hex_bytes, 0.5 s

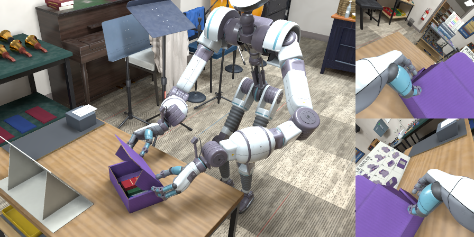R -164 950 1254, -26 43 -87, -87 29 40, 42, tips 23 26 153, 30 88 155, 6 88 154. L -56 938 1044, -85 44 27, 17 -26 95, 36, tips 22 -28 154, 30 -88 155, 7 -80 151. Base. Camera 1841, 1 52 85, 100 -2 0

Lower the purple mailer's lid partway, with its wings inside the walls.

B297927A48B97AB8A6ABE82A7E48098008008008008008008008008008008008009D67EE8057F98008008007D9791822800800800
